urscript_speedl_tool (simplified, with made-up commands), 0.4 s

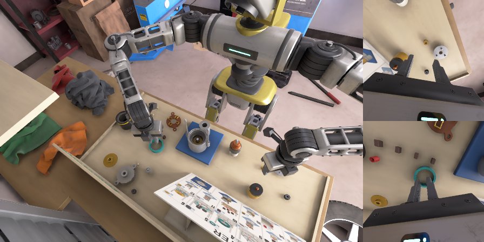R -195 680 356, 0 100 0, 100 0 -5, 16. L 247 651 204, -1 100 0, 98 1 20, 50. Base. Camera 1586, -9 83 54, 99 11 0

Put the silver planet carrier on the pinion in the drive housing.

right: speedl(in_tool([0.000, 0.000, 0.000, 0.00, 0.00, 0.00]), a=5)
right: rq_move(217)
left: speedl(in_tool([0.011, 0.123, 0.043, -0.01, -0.02, -0.55]), a=5)
left: rq_move(139)
set_base([0.000, 0.000, 0.000])
